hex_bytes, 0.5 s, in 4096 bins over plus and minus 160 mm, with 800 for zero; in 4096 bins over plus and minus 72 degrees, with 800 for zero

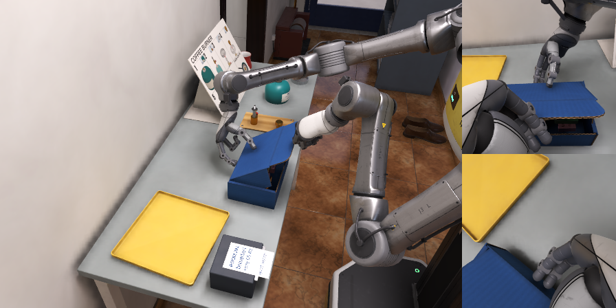R 37 782 911, 64 58 -50, -71 69 -11, 67, tips 12 9 134, 26 92 135, 7 92 135, -11 43 72. L 233 673 851, 20 88 42, 97 -23 2, 13, tips 16 -36 134, 25 -65 136, 7 -65 135, -11 -43 72. Base. Camera 875, 0 65 76, 100 0 0

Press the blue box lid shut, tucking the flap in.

8017FE8008008008005BD7FE8087F38008008008008008008008008008528137F77DE7D981EE04800800800800800800800800800800800800800800800
